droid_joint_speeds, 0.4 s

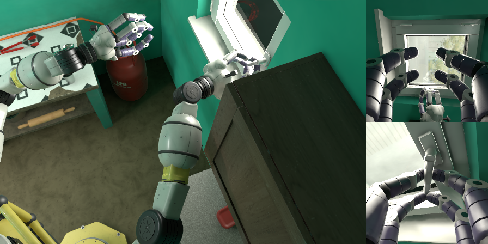R joints 119 -4 -121 36 -113 50 4, 1187 -106 1437, 95 -19 -24, -28 -87 -41, 7, tips 30 -13 233, 29 20 233, -29 10 232, -29 -14 233. L joints 89 44 -57 96 -139 52 40, 1002 322 1463, 97 -24 -7, 6 -5 100, 36, tips 29 31 235, 29 -31 234, -29 -31 235, -29 31 234. Torso joints 597. Camera 443 -355 2513, 31 24 -92, 67 -74 4

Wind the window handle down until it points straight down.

[-0.01, -0.06, 0.00, -0.15, 0.17, 0.18, -0.85, 1.00, 0.000, 0.000, 0.000, 0.000, 0.000, 0.000, 0.000, 0.000, 0.000, 0.000, 0.000, 0.000, 0.00, 0.00, 0.00, 0.00, 0.00, 0.00, 0.00, 0.82, 0.000, 0.000, 0.000, 0.000, 0.000, 0.000, 0.000, 0.000, 0.000, 0.000, 0.000, 0.000, 0.000]
